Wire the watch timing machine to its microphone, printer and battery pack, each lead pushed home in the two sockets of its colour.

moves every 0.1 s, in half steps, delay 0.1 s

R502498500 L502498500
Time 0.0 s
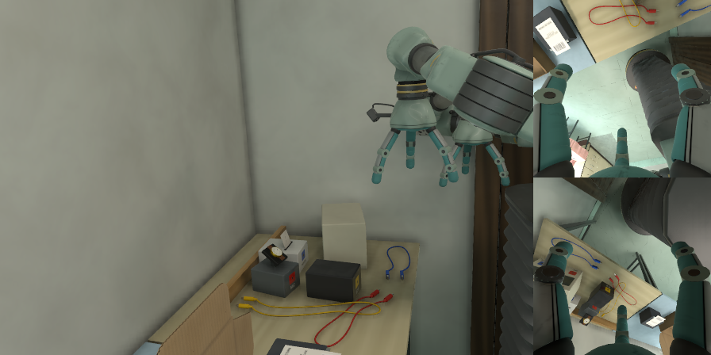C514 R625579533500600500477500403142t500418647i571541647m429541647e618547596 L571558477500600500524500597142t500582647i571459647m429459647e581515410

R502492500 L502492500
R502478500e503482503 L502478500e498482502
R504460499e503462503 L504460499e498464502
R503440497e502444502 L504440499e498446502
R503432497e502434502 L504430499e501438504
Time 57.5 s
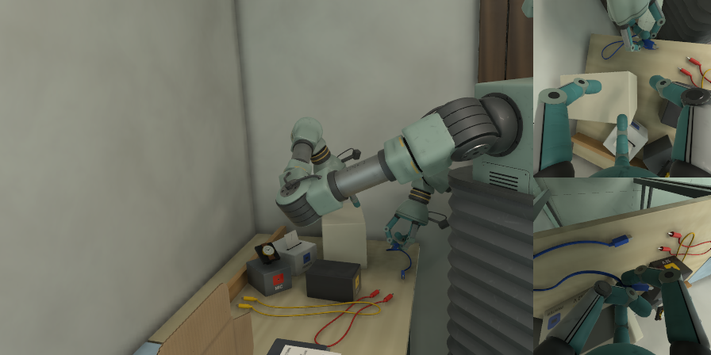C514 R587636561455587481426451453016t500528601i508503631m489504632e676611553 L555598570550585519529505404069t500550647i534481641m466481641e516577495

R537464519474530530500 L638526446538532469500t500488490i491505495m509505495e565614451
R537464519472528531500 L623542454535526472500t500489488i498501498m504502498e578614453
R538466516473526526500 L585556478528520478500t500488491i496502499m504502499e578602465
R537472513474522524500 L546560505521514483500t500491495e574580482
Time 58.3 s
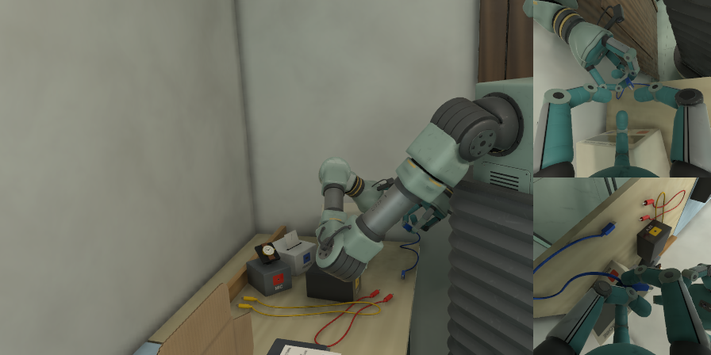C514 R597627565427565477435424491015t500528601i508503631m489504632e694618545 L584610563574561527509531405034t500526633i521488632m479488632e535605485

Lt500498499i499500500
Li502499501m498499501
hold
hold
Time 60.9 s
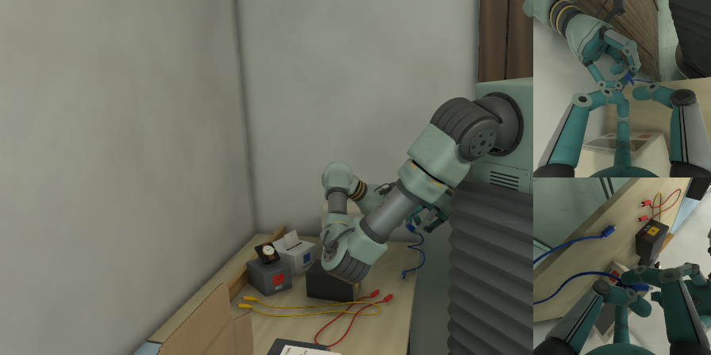C514 R598627565426563476437423493016t500528601i508503631m489504632e696619543 L586613565574561527509531405009t500525637i506498640m494499640e537607485

Li496500501m503500502
L504500499500498500500t500501501i498499502m502499502
L516508499500492500500t500502503i499498503m501498503
L530518498498486500500t500504504i500498503m500498503
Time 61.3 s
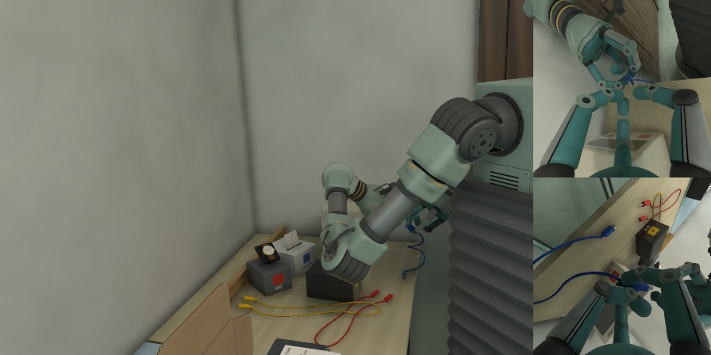C514 R598627565426563476437423493016t500528601i508503631m489504632e696619543 L586613565574561528510531405010t500526639i507498644m493498644e537607485

L539526502498486500500t500508507
L540526506t500508506
L532524507
L523516503e528518504
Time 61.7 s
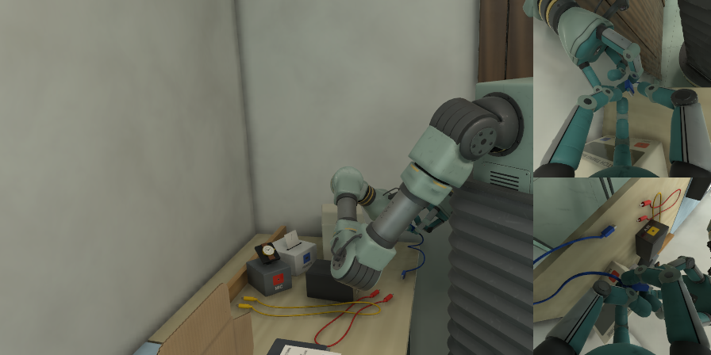C514 R598627565426563476437423493016t500528601i508503631m489504632e696619543 L591617565572562532516530406018t500534646i507496647m493496647e542611484

L514510497
L508504490
hold
hold
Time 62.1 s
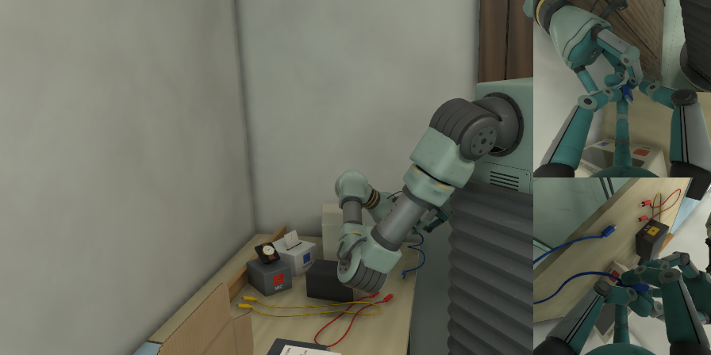C514 R598627565426563476437423493015t500528601i508503631m489504632e696619543 L594619565572562532516530406019t500536647i507496647m493496647e545613483

hold
L502498498
hold
hold
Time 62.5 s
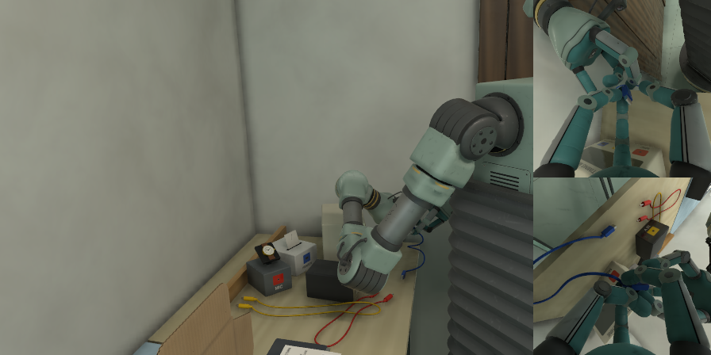C514 R598627565426563476437423493016t500528601i508503631m489504632e696619543 L594619565572562532516530406019t500536647i507496647m493496647e545613483

Lt500490502
Lt500493504
Lt500492503
Lt500488500
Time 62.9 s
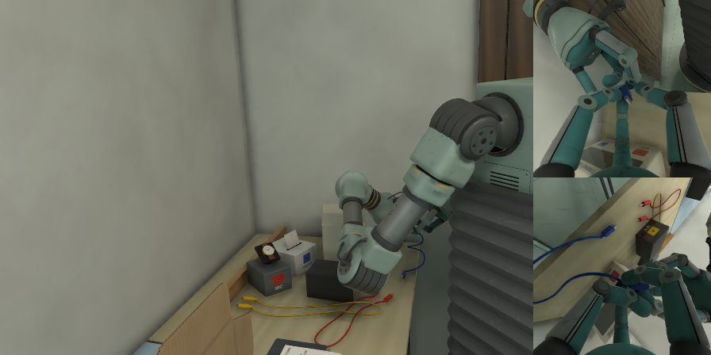C514 R598627565426563476437423493016t500528601i508503631m489504632e696619543 L594619565572562532516530406014t500529650i507496647m493496647e545613483

Lt500484498
Lt500484497
Lt500486497
Lt500482494i499502500
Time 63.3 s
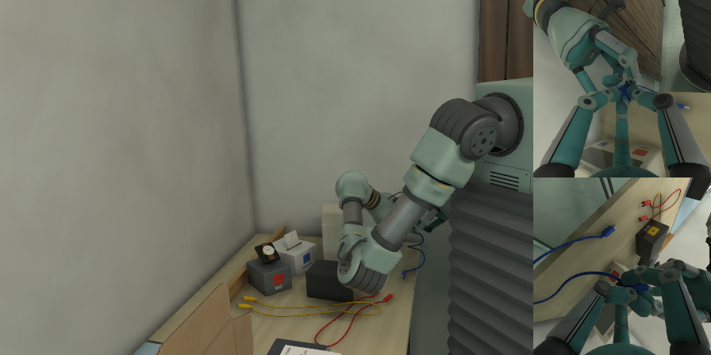C514 R598627565426563476437423493015t500528601i508503631m489504632e696619543 L594619565572562532516530406007t500516649i507494647m493495647e545613483

Lt500481492i499504499m501503498
Lt500478489i498508498m501507497
Lt500476486i497513496m501511496
Lt500476484i496516494m502515494
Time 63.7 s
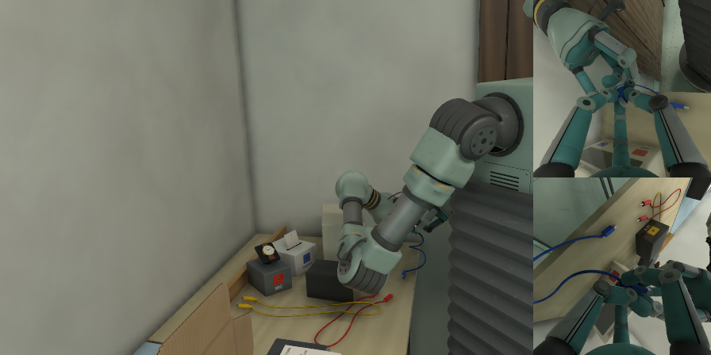C514 R598627565426563476437423493016t500528601i507503631m489504632e696619543 L594619565572562532516530406007t500511649i507491648m492491647e545613483

Lt500476484i494517493m504516494
Rt500500501
hold
Rt500499498
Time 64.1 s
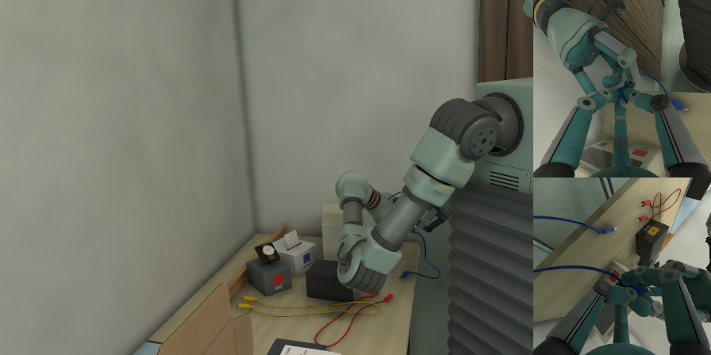C514 R598627565426563476437423493016t500528601i507503631m489504632e696619543 L594619565572562532516530406006t500511648i507492647m492492647e545613483

Rt500499498 L502498500511512506500
L504498499530536514500
L504496499548558523500e503494532
L504496501557572527500
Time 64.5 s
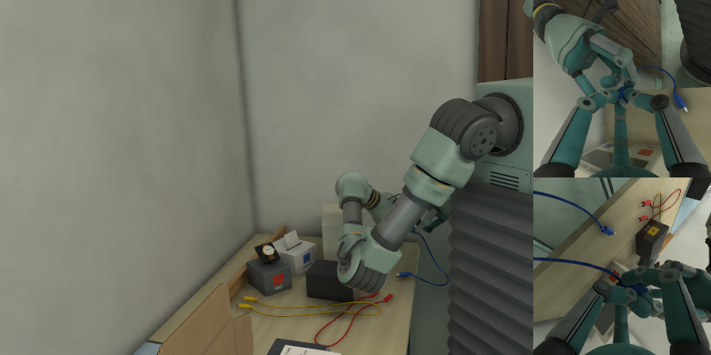C514 R598627565426563476437423493015t500527599i508503631m489504632e696619543 L594619565573562530505538408006t500511648i507492647m492492647e545613483

L505496503561578526500e508492545
L503494503562580524500
L503494503564580521500
L503496503563582519500e512490547
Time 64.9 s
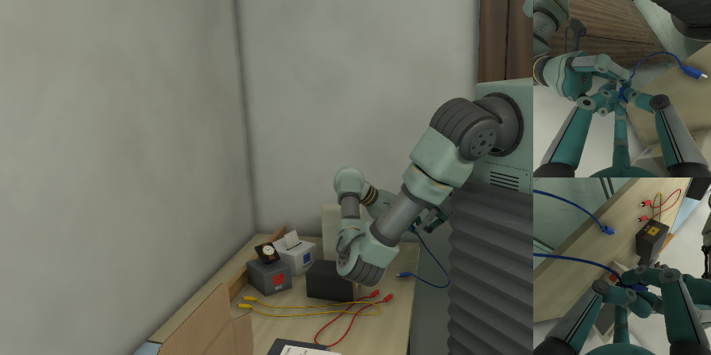C514 R598627565426563476437423493015t500527599i508503631m490503631e696619543 L594619565574564519463563432006t500511648i507491647m492492647e546612489

L502496502552568515500
Rt500500498 L502498502535544509500
hold
hold
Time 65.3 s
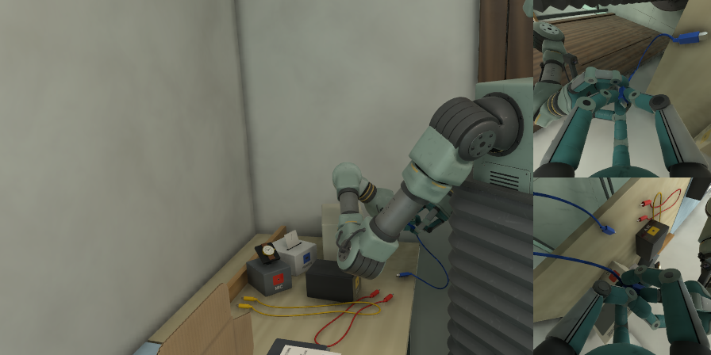C514 R598627565426563476437423493014t500527599i508503631m490503631e696619543 L594619565575566511440573468006t500511648i507492647m492492647e547610495

hold
hold
Rt500500501
hold
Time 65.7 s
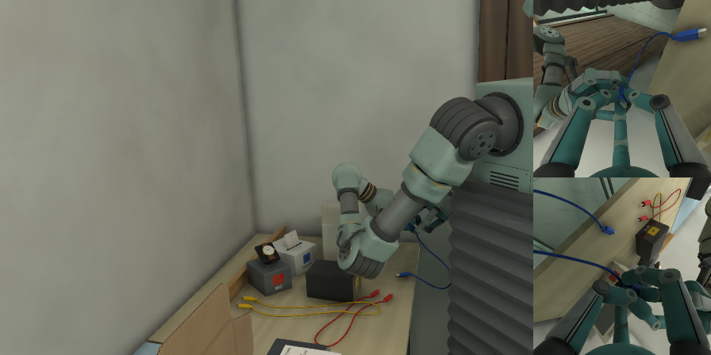C514 R598627565426563476437423493014t500527598i508503631m490503631e696619543 L594619565575566511440574470006t500511648i507492647m492492647e547610495

Lt500508500m501505500
Lt500508498m502509499
Lt500508498m502511498
Lt500508497i495508496m502505499
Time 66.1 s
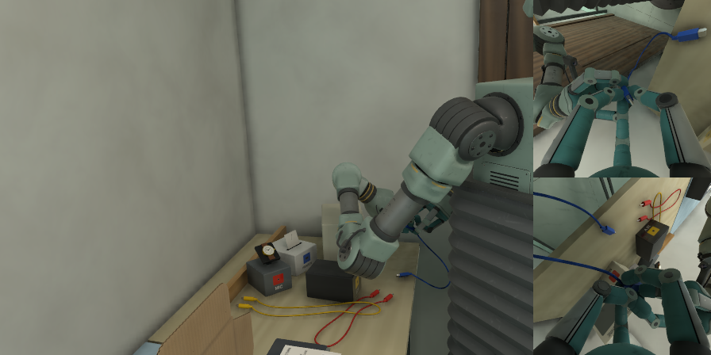C514 R598627565426563476437423493014t500527599i508503631m490503631e696619543 L594619565575566511440574470008t500521648i507500646m492498647e547610495

Lt500508497m501499500
Lt500508497m502494500
Lt500509496m501494500
Lt500511497
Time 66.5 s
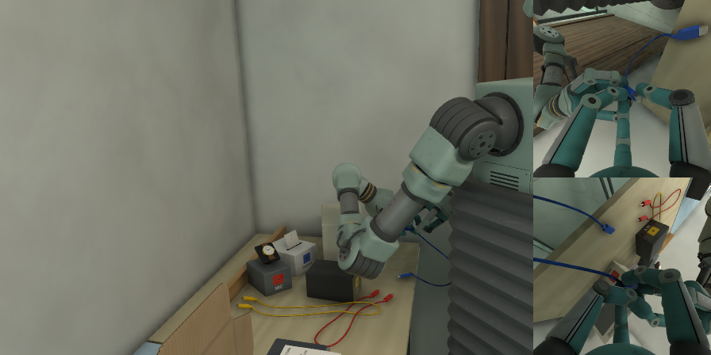C514 R598627565426563476437423493014t500527598i507503631m490503631e696619543 L594619565575566511440574470015t500532645i505505644m493497647e548611495

Lt500508501m499500500
Lt500503503m500501500
Lt500499504m500501500
hold
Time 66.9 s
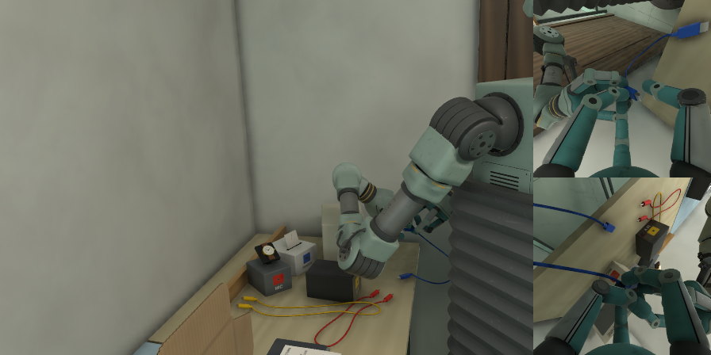C514 R598627565426563476437423493014t500527598i507504631m490503631e696619543 L594619565575566511440574470021t500540645i505505644m493496647e547611495

hold
hold
hold
L506490501
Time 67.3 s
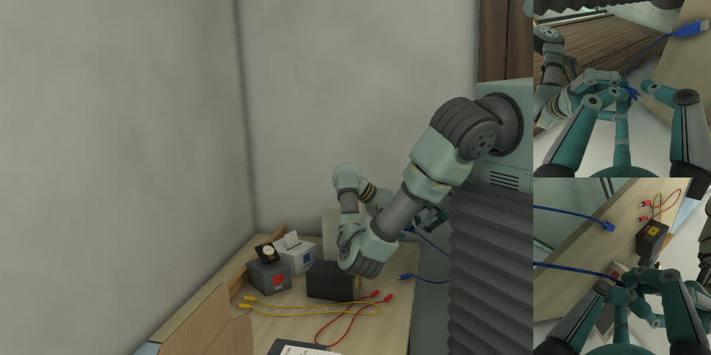C514 R598627565426563476437423493014t500527599i507504631m490503631e696619543 L594619565575566511440574470020t500539647i504505644m493496647e547610495

L509484502
L502476502
L492470500
L477466497t500498500
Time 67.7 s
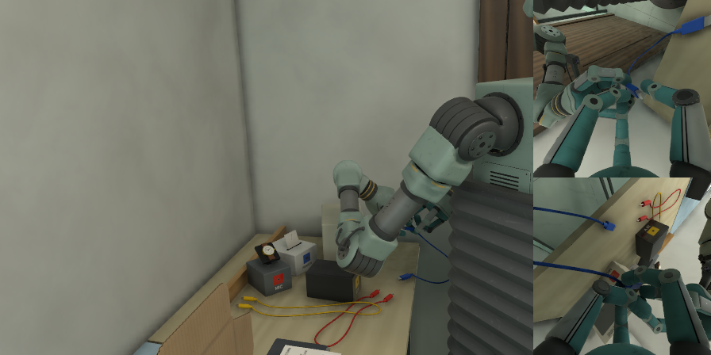C514 R598627565426563476437423493014t500527598i507503631m490503631e696619543 L595617566575566511440574470020t500539647i503507642m493496647e547610496

L470464494
L470468494
L476474495
hold
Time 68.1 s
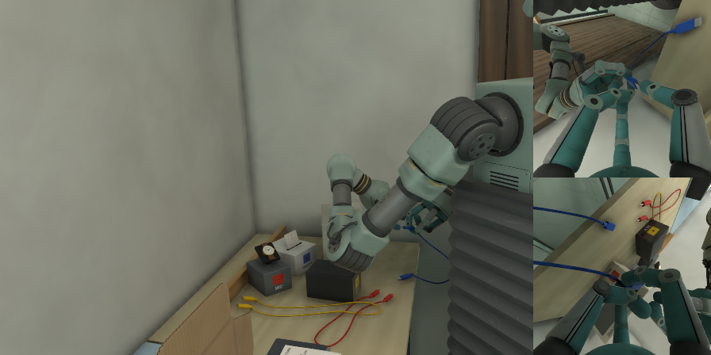C514 R598627565426563476437423493014t500527599i507503631m490503631e696619543 L590612565575566511440574470019t500537647i502507642m493496647e542606497

Lt500499500
hold
hold
Li508487502m490494499
hold
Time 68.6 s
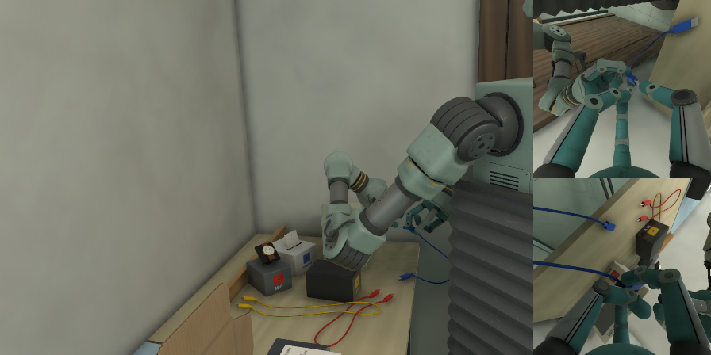C514 R598627565426563476437423493014t500527598i507503631m490503631e696619543 L589611565575566511440574470018t500536647i502507642m493496647e540605497

Li510488503m489494500
Li513490504m493496501
Li511493503
hold
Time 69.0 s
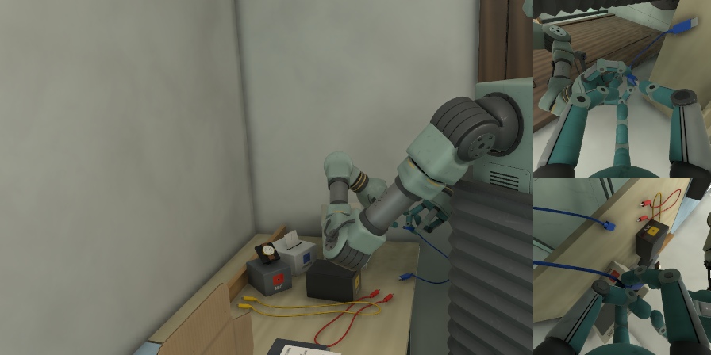C514 R598627565426563476437423493014t500527599i507503631m490503631e696619543 L589611565575566511440574470033t500536647i514492646m482489647e540605497

hold
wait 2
Li489506500m511506500
hold
Li488507499m511507499
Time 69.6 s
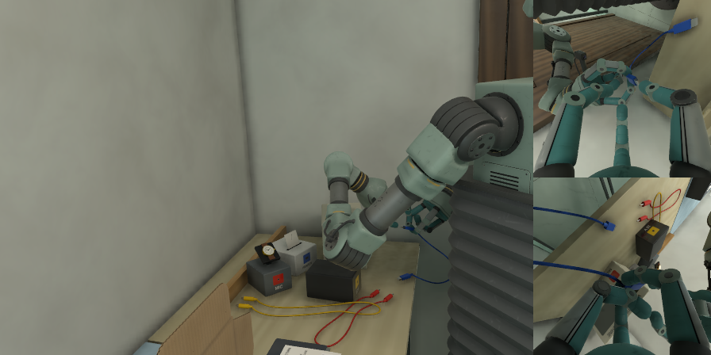C514 R598627565426563476437423493014t500527598i507503631m490503631e696619543 L589611565575566511440574470036t500536647i519489647m482489647e540605497

Li493504499m506504499
hold
hold
hold
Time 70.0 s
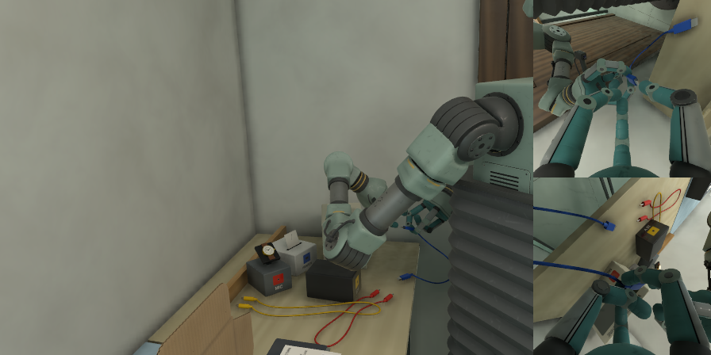C514 R598627565426563476437423493014t500527599i507503631m490503631e696619543 L589611565575566511440574470020t500536647i508495647m492496647e540605497

hold
hold
L498506498503500487500e519518494
L496516499504500472500
L493524497506500460500
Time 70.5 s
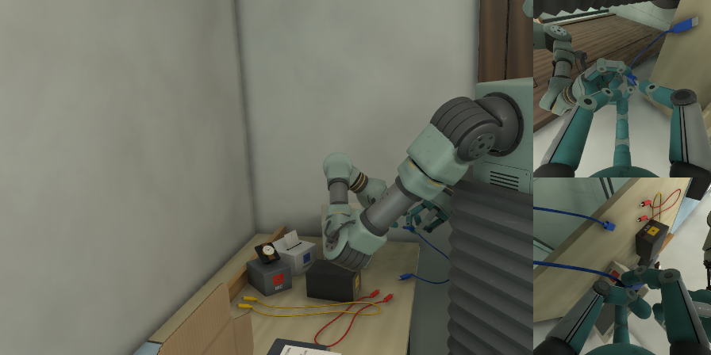C514 R598627565426563476437423493014t500527598i507503631m490503631e696619543 L589611565576563511442576470019t500536647i507496647m492496647e540605496

L492526500507500456500
L492528500508500453500
L496528501507500456500
L513524501506500468500
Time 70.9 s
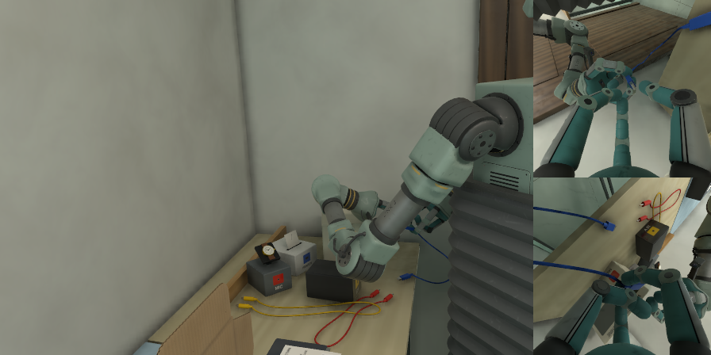C514 R598627565426563476437423493014t500527598i507503631m490503631e696619543 L588615565590542513462589474019t500536647i507496647m492496647e546611492

L529520502e542522505
L535514503
L529512500
L516512499500500500500
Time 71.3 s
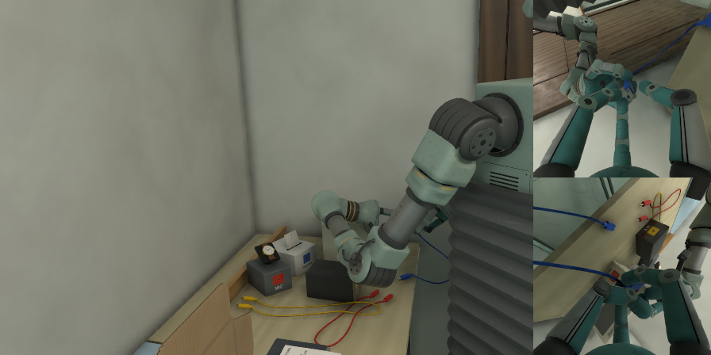C514 R598627565426563476437423493014t500527599i507503631m490503631e696619543 L591618566594532514472593475019t500536647i507496647m492496647e552615491

L505512497
hold
hold
L500504498
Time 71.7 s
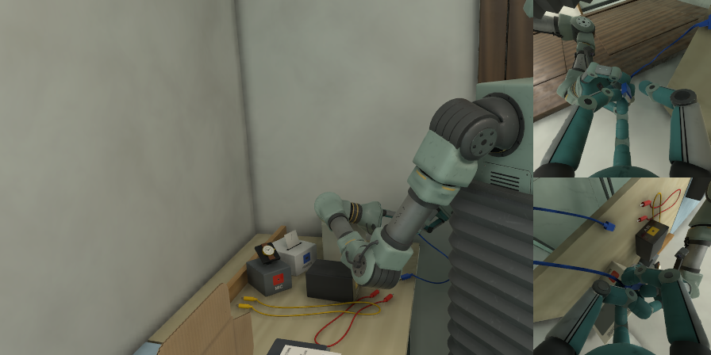C514 R598627565426563476437423493014t500527598i507503631m490503631e696619543 L592620566593533514471593476019t500536647i507496647m492496647e554616491

hold
hold
hold
hold
